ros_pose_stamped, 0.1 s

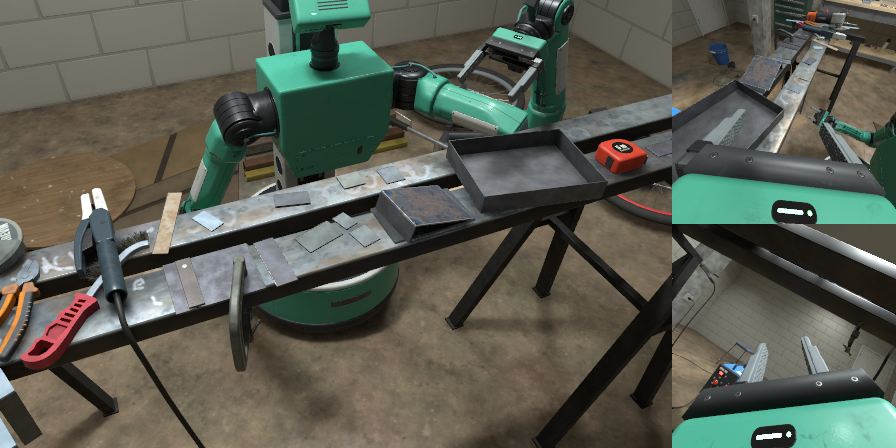R 490 -250 607, 79 33 51, -9 -76 64, 50. L 538 146 1026, 31 -82 -48, -95 -32 -7, 110. Camera 1357 -538 1563, -68 30 -66, 39 92 1
right_pose: {position: {x: 0.4899, y: -0.2497, z: 0.6072}, orientation: {x: 0.403, y: 0.286, z: 0.848, w: 0.192}}
right_gripper: {position: 0.0497}
left_pose: {position: {x: 0.5378, y: 0.1459, z: 1.0259}, orientation: {x: 0.688, y: -0.518, z: 0.431, w: 0.270}}
left_gripper: {position: 0.1100}

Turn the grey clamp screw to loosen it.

right_pose: {position: {x: 0.4917, y: -0.2508, z: 0.6074}, orientation: {x: 0.399, y: 0.277, z: 0.857, w: 0.173}}
left_pose: {position: {x: 0.5378, y: 0.1460, z: 1.0254}, orientation: {x: 0.688, y: -0.518, z: 0.431, w: 0.270}}
